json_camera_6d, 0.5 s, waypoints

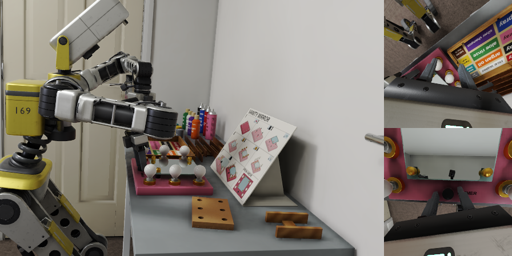R -177 129 1310, 14 95 29, 44 20 -88, 45. L -204 -19 1475, -9 98 19, 61 -10 79, 52. Base. Camera 430, 8 -98 -18
{"right": {"position": [-0.177, 0.129, 1.310], "rotation": [0.890, -0.244, 0.386, 0.436, 0.202, -0.877], "gripper": 0.045}, "left": {"position": [-0.204, -0.019, 1.475], "rotation": [-0.790, -0.181, 0.586, 0.608, -0.096, 0.788], "gripper": 0.052}, "base": [0.000, 0.000, 0.000]}

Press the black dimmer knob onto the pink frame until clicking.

{"right": {"position": [-0.169, 0.085, 1.288], "rotation": [0.890, -0.244, 0.386, 0.436, 0.202, -0.877], "gripper": 0.045}, "left": {"position": [-0.204, -0.019, 1.476], "rotation": [-0.790, -0.181, 0.586, 0.608, -0.096, 0.788], "gripper": 0.052}, "base": [0.000, 0.000, 0.000]}
